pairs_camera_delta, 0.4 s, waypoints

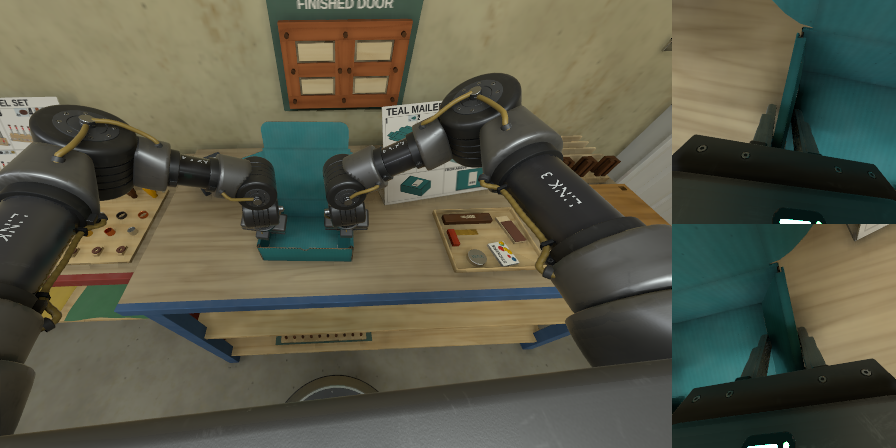R 30 8 736, 4 20 98, 100 0 -4, 38. L -206 16 745, -20 22 96, 98 13 18, 23. Base. Camera 620, 0 -62 -78

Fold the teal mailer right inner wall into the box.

R: position x=+16 y=-1 z=+2 rotation rx=-0.5 ry=+7.7 rz=-6.5 grip=-27 | L: position x=-2 y=+5 z=+10 rotation rx=+1.6 ry=+0.0 rz=+0.5 grip=-5 | base forward=+0 left=+0 turn_left=+0.0
